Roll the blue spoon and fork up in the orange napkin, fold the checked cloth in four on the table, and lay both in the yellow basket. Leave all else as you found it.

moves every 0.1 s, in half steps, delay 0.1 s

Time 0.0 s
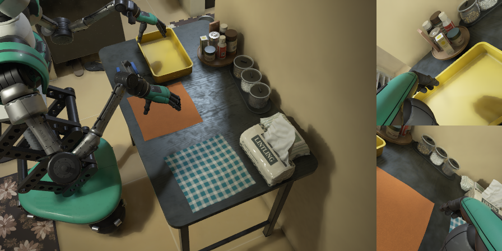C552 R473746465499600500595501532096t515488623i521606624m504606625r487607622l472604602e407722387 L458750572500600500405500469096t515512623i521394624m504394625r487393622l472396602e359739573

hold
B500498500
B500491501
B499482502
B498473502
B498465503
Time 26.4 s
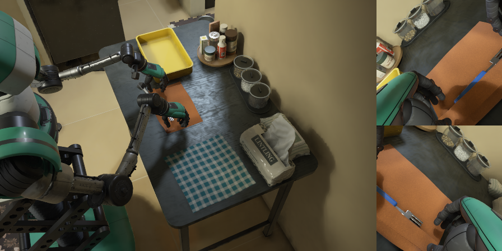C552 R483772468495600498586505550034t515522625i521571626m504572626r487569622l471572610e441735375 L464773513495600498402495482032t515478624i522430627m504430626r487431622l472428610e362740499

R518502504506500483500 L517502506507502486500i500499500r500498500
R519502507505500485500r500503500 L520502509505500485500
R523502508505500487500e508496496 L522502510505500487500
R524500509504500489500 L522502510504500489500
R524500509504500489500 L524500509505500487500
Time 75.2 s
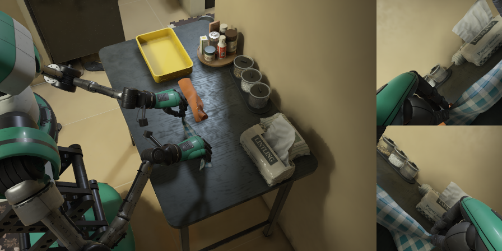C552 R510753418541590515577457547000t515539625i521550626m504550625r487547622l472549609e434730321 L492754462540590516411543482000t516464625i523450626m504449626r487453622l472451609e379738497

R452534480505500491500 L452536480503500491500
R456538482503500491500 L456538482503500491500
R457540482503500491500 L457538484506500489500
R461538484503500491500 L461538484506500489500
R462536486503500491500 L465536485503500491500
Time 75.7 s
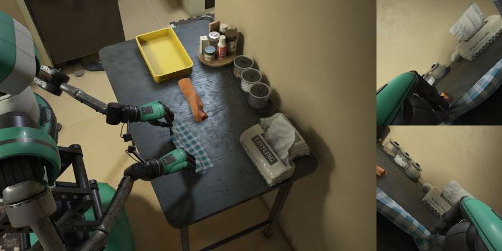C552 R496763412549585519573448545000t515539625i521550626m504550625r487547622l472549609e420732314 L478764457549585519416552484000t516464625i523450626m504449626r487453622l472451609e366741497

R468534488503500491500 L469534487503500492500
R470532489503500491500e459506496 L472530490503500491500t501481494
R472530488503500491500 L474528490505500491500
R474528489503500492500 L474528489503500492500
R485518495 L484518492502498494500
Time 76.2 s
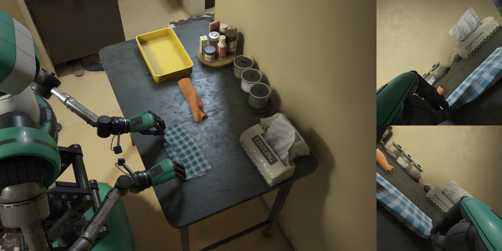C552 R489770409555581521568442544000t515539625i521550626m504550625r487547622l472549609e408733312 L471771454555581521420559486000t516464625i523450626m504449626r487453622l472451609e358742495

R494506498501500498500 L494506498
L500500500500500500500
hold
hold
Ri499491496r500501500 L500498500
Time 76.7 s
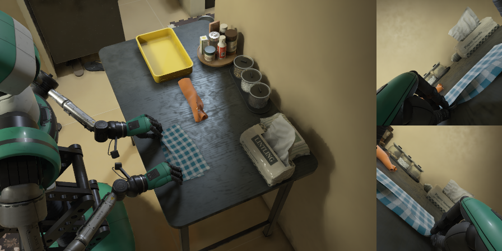C552 R486774408558579522567439543000t515539625i521550626m504550625r487547622l472549609e405734312 L468774453557579522422561486000t517463625i523449626m504449626r487453622l472451609e356743494

R498498499t501509497i500497499m500503500r500506501l499505501 L498498499t499490496i498504498m500499499r499494500l499495501
R498496499t501495499i500513502m500512500r499516501l498513501 L497496501t499504499i499490501m500488500r499484501l498487501
R499496497t500485500i500519500m500516500r499523500l499520500 Lt499514499i499482500m500480501r500477500l499481501
R499498497t500481500i499519499m500518500r500520500l501520499 L498496499t499516499i499480499m500483499r500482500l501480500
R496498499t500486500i500514499r501511499l502512499 Lt499513500i499486499m500489499r501489499l502488499
Rt500494500i500505499l502506499 L496498499t500505500i499494499l502494499
